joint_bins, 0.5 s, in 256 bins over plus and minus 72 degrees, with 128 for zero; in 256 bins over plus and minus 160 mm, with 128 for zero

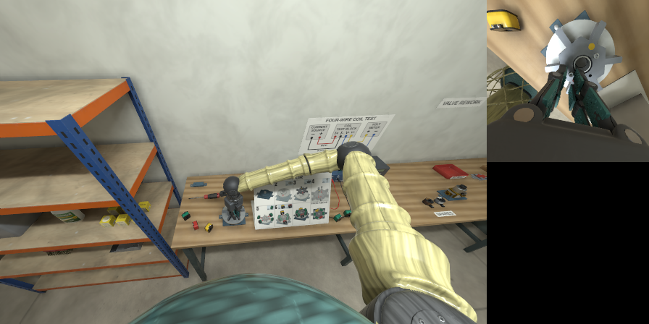R joints 82 37 69 114 73 70 53, 604 -68 87, 0 0 -100, 48 -88 0, 15. Torso joints 842. Base. Camera 132 -18 878, 73 -15 -66, -21 -98 0

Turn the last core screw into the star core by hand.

135 126 119 126 132 121 31 34 128 128 128 128
